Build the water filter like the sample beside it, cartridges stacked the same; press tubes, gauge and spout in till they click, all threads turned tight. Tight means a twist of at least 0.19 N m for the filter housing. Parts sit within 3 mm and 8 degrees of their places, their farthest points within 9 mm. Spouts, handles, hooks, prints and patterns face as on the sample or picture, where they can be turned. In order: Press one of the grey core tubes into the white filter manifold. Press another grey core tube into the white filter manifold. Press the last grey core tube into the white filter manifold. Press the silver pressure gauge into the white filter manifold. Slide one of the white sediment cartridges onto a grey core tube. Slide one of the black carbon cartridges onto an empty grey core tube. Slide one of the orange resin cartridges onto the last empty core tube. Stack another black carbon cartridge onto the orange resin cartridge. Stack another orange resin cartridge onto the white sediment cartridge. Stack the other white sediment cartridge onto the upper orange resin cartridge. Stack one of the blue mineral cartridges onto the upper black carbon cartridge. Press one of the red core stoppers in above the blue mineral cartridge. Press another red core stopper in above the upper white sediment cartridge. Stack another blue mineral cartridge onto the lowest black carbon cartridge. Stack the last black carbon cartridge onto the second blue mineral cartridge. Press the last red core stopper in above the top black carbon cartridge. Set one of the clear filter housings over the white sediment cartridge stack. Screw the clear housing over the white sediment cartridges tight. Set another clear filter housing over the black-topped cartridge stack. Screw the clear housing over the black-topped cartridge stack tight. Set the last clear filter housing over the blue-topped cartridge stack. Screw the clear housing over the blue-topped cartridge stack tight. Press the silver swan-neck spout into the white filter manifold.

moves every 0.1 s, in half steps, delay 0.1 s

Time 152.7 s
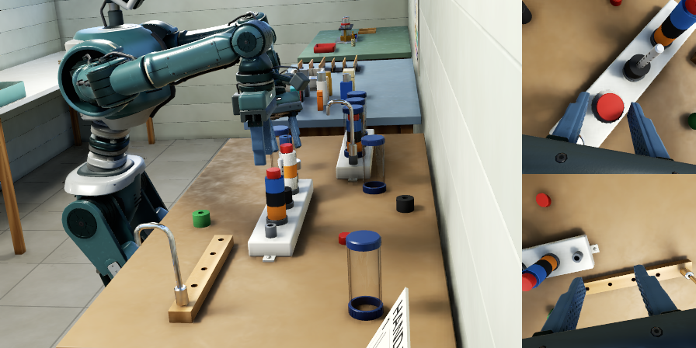C518 R494594560500600500480500402059e426556587 L508613646516586452405500469047e495553747

L498494529500494500500
L494488562500486500500e507468551
L494482590503480501500e506456574
L492478602503478501500e503456586
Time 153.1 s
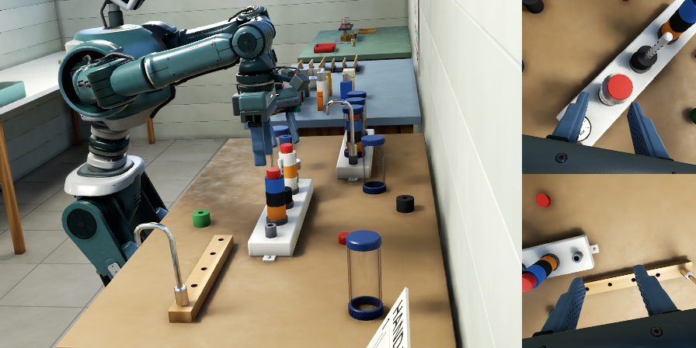C518 R494594561500600500480500402059e426557587 L507610658520587454408500461047e496547757

L493478608501478502500e498458590
L491478609501478502500
L490478611503476501500
L490480611503476501500
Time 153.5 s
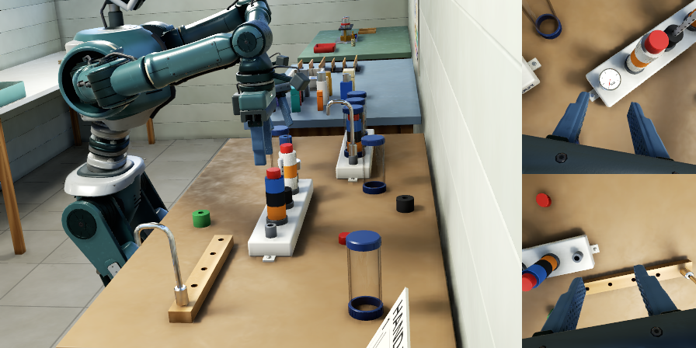C518 R494594561500600500480500402059e426556587 L505605685528587460417500444047e495539777

L492478611503476501500
L492478611501476502500
L491478609501478502500e461486596
L490480611503478501500e454490594
